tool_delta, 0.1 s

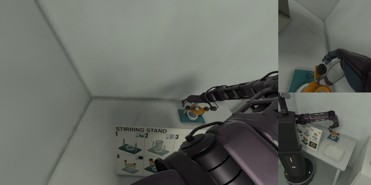R 339 534 374, -1 100 0, -85 0 53, 46, tips 12 10 105, 20 69 105, 6 69 105, -8 35 53, -18 33 49. Base. Head -30 46. Camera 661, 0 72 69, 100 0 0

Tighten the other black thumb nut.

R503511500500500500501t500500500i500500500m500500500r500500502l500500500 B500500500
